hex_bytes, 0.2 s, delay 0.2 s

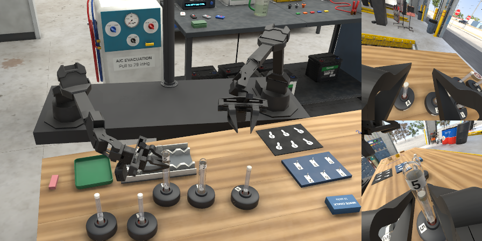R -39 723 860, 94 32 -9, -9 0 -100, 21. L 193 611 884, -5 38 -93, -100 0 5, 38. Camera 1713, 1 55 84, 100 -1 0

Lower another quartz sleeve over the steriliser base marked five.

7F58008047FF80380CBD98057FF7FE8008008006E7
